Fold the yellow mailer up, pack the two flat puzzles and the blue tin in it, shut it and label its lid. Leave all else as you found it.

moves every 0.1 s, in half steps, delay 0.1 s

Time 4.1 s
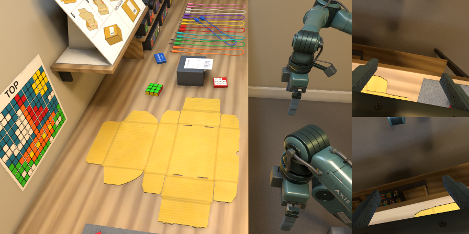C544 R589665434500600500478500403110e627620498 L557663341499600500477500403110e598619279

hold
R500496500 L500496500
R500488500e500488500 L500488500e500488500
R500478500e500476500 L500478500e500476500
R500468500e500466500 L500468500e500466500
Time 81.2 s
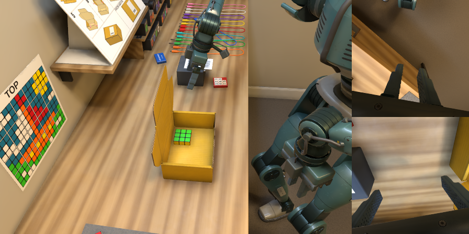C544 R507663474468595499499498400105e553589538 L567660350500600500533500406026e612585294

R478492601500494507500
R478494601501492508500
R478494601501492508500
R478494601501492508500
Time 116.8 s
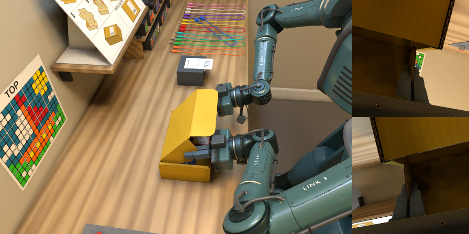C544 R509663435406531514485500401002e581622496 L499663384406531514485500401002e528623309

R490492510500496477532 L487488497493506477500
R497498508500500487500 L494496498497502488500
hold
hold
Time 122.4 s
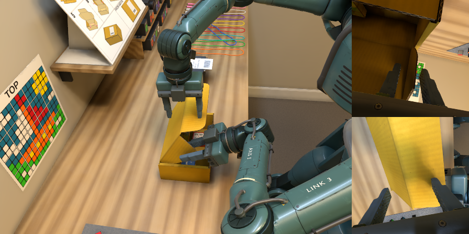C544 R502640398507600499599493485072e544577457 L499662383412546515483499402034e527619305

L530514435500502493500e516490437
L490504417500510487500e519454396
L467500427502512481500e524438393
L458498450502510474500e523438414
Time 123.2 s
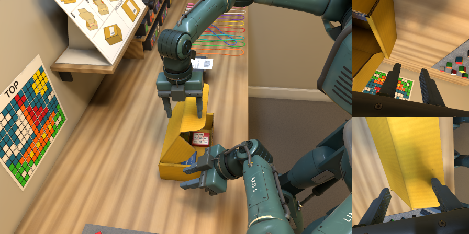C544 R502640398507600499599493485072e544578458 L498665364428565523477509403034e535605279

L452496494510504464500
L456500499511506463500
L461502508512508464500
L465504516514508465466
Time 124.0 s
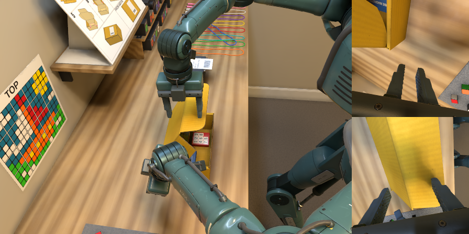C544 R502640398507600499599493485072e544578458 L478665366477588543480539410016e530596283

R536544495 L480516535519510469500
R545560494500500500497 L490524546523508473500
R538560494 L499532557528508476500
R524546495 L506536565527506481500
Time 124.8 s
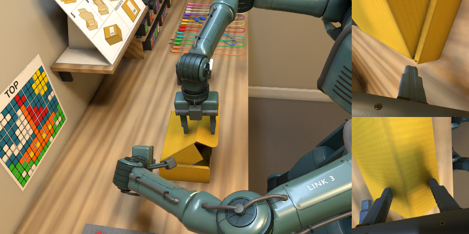C544 R512656396505600499599495485061e545583461 L475677389514571569490570430000e525615308

Le501504506
R497504500500500503500
R497502500
L500500500
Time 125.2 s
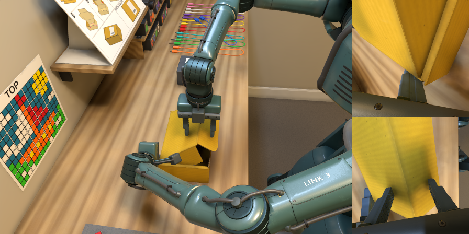C544 R512658396500600500599500485061e545583461 L478680395514571569490571430000e525617311

R499500502500500503493
R497504500501500508500
R497508500502500514500
R494508501503500520497
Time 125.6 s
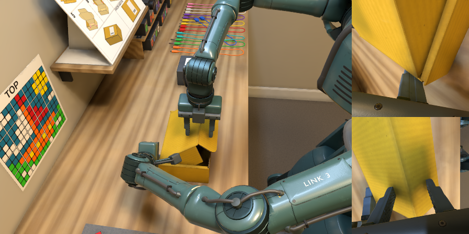C544 R512658396497600500599503485055e545583462 L478680395514571569490571430000e525617311

R494508501504500521492
R496508502503500520500
R496510502503500520500
R493510502503500520500
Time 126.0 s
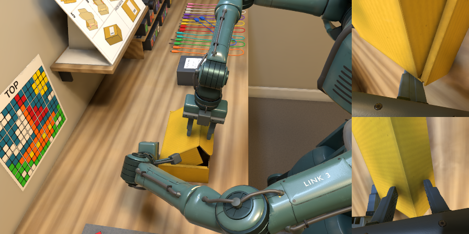C544 R511659396482598502597518485047e545581462 L478680395514571569490571430000e525617311

R494510501504500521495e499488494
R494512501505500526500
R494516501506500532500
R499522502505500529500
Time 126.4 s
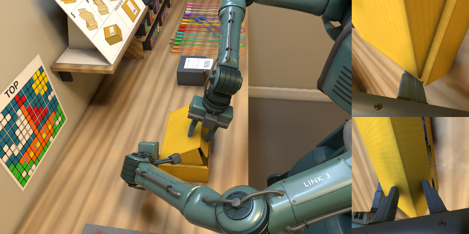C544 R511661397469595505594531486042e545580461 L478680395514571569490571430000e525617311

R504526501503500525503
R506526499501500521500
R508526499502500514515
R514524498501502498500
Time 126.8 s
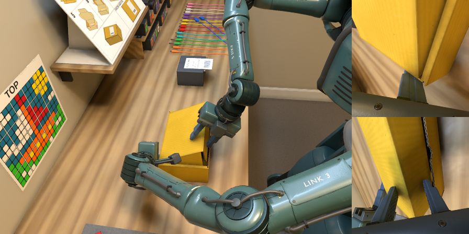C544 R512665396451587507586550487045e544583459 L478680395513571570490571430000e525617311

R520520497497502480518
R522522497496500472500
R522528497495500471504
R520530497496500472500
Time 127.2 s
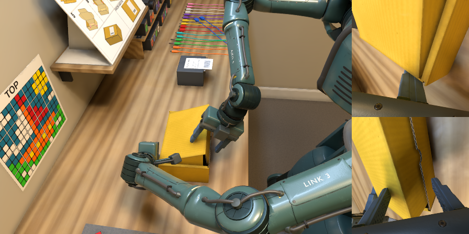C544 R515669396455589507588546486073e544585459 L478680395514571569490571430000e525617311

R512526497497500475500
R507520498496500482500e498506499
R504514498497500488500
R503510500
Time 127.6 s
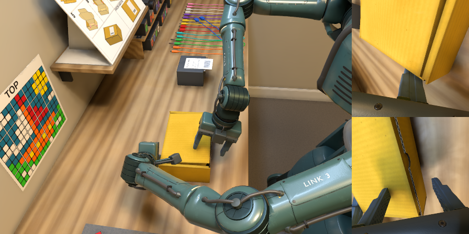C544 R518675395473596504595527485074e544588459 L478680395514571569490571430000e525617311

R500510500
hold
hold
hold
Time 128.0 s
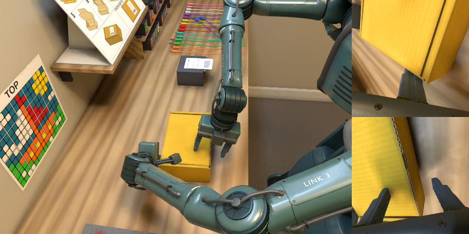C544 R519677395476597504596524485074e544589459 L478680395514571569490571430000e525617311

R472468517502500507500 L487472465
R445434536502500514500 L475446433499502502500
R438422548501500518500 L481444435497508508500
R443430557504500521500 L494456455493518515500
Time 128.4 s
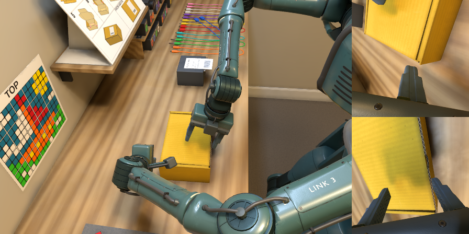C544 R511668400469595504594531486074e545584462 L475673385514571569488570430000e525614305

R457448576505502526500 L501464466491524521500
R475466592506502532500e539472565 L505468471492526524500e498464476
R485478602508502536500 L505470474489528524500
R490482606506504538460 L505470476489528524500
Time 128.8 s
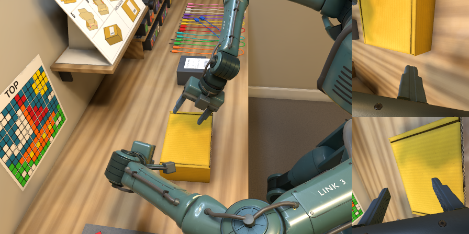C544 R503657418449586508585552487074e552576475 L475664378513578562464562430000e525607299

R493484608506504538460 L508472476489526524500
R493484608508504536460 L512474474489526524500
R494484606508504536464e577536577 L518476473489522521500
R495484599507502533500e584544572 L527482471487514517500
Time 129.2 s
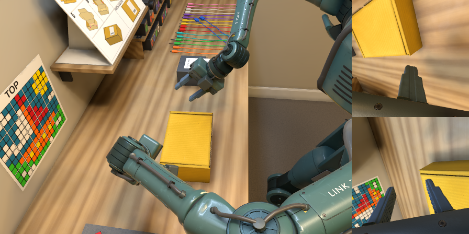C544 R501654442428568514566574487049e565578492 L477658372509585552440547435000e525600294

R495488562504502521500e556530543 L546490462481498508500
R498494519 L567496455476482499500
L578504451474474495500
L582508452474472495500
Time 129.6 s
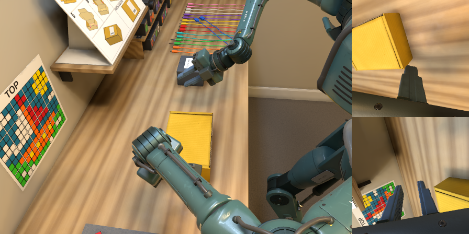C544 R501652453420558516556582488026e577585502 L487656365504591540440534428000e530594284

L586510453474472495500e524478465
L588510451474472495500e522480471
L585508452474472495500e519486475
L585508452474472495500e516490479
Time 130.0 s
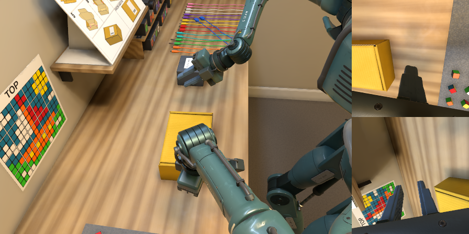C544 R501652453420558516556582488026e577584502 L508658353499598519461517410000e535589275

L585508452474474495500
L581506456475476496500
L549504472484484498500
L514502491
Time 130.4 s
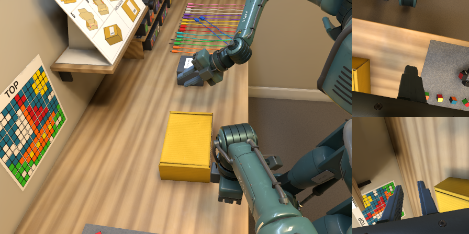C544 R501652453420558516556582488026e577585502 L526660343499600501479501402000e539588271

hold
hold
hold
hold
B499498498
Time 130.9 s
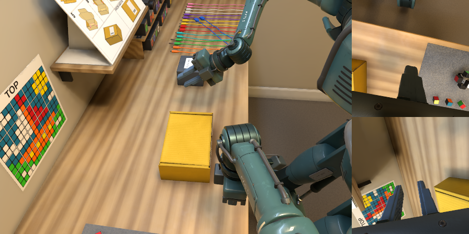C544 R501652453420558516557582488026e577585502 L527660343500600500480500402000e539588271

B496493491
B491485481
B486478472
B483474465
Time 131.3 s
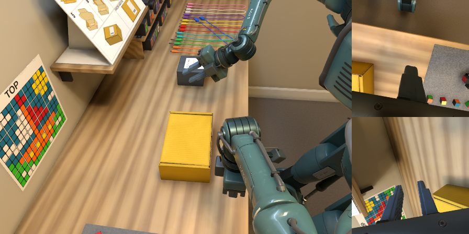C544 R507652461421558520556582486026e583585506 L529660350500600500476500403000e539588276

B481471461
B481469459
B481470460
B482473464
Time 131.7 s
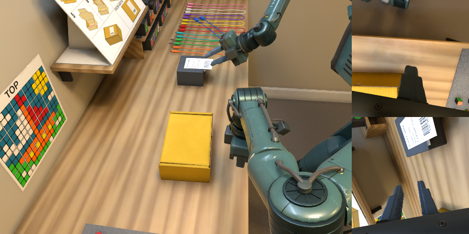C544 R529652486424558529554582479026e609585520 L537660373500600500465500407000e538588297

B485477470
B490483478
B495491487
hold
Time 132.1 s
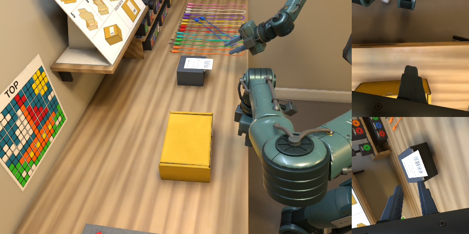C544 R547652501426558535552582475026e631585529 L545660388500600500457500410000e539588314

hold
hold
hold
hold
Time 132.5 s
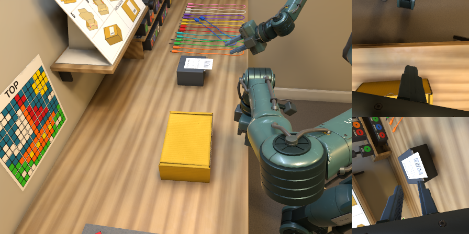C544 R547652501426558536552582475026e633585529 L545660388500600500457500410000e539588315

hold
R498506509502486507500 L477496497500516500528
R498514516503472512500e559530518 L456492494502532501500
R499518517505466514500e568536517 L451492495502536501500e503500490
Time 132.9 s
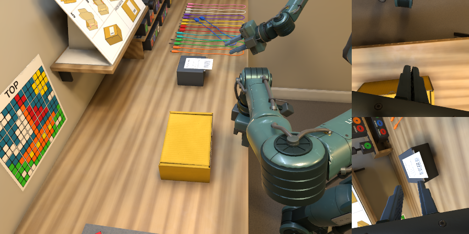C544 R546653502422555531551584480026e635585530 L541659387500600500449500414007e539588315

R496518515506468515500 L449492494502536501500e504492495
R489532514507478520500 L448492493502536501500
R483552515505488526500 L449492494502536501500
R477566513506494532500 L451492495502536501500
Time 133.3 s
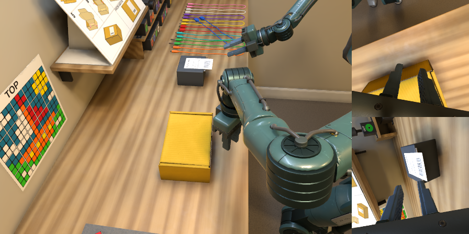C544 R545659506411542517541591493026e646594532 L530657386500600502427501431028e541586313

R475568506506496532500 L448492496502536501500
R486542499503498522500 L449492494502538501500
L449490494502538501500
R500498500 L449490494502536501500
